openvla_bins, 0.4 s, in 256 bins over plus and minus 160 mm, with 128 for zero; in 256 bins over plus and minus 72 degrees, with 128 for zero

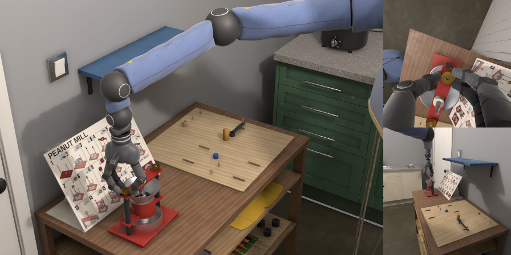R -210 190 1890, 1 85 52, -95 -16 28, 22, tips 0 -25 177, 15 20 178, -15 20 178. Base. Camera 2129, -1 -86 -51

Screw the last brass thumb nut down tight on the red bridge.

129 125 127 126 79 99 60 128 125 128 128 135 128 128 134 128 128 128 128
